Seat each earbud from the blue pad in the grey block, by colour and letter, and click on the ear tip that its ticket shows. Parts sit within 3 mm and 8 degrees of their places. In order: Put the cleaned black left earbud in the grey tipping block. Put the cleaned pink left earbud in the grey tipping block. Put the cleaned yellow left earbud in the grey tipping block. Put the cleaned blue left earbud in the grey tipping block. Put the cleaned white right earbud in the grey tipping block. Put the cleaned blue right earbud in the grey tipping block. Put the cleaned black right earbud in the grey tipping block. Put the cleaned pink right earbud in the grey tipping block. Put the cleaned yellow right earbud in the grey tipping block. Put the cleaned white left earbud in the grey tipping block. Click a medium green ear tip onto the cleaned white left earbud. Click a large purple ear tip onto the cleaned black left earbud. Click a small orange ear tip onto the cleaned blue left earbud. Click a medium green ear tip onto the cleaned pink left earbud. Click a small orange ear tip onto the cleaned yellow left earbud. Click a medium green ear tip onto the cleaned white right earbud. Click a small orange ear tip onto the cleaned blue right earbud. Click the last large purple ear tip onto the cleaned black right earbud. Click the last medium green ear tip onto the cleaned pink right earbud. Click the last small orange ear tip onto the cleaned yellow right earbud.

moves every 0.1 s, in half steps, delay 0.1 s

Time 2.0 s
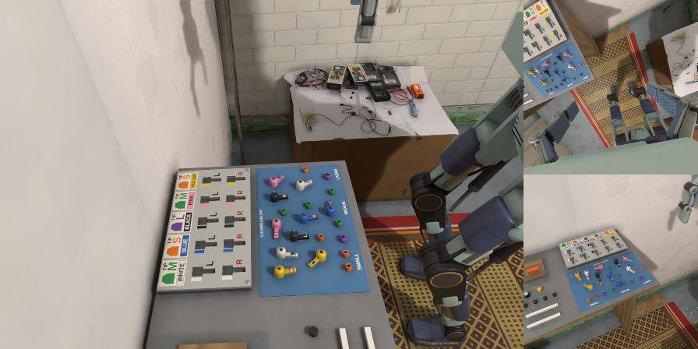C546 R540568399500600500512500599138e618457404

hold
B502502500
B508508500
B516517500
B522524500
B526528500
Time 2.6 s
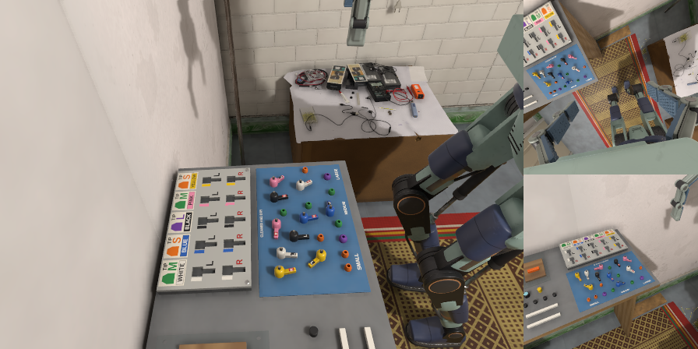C546 R535568395500600500512500599138e614457401

B528530500
B529530500
B526527500
B520521500
B512514500
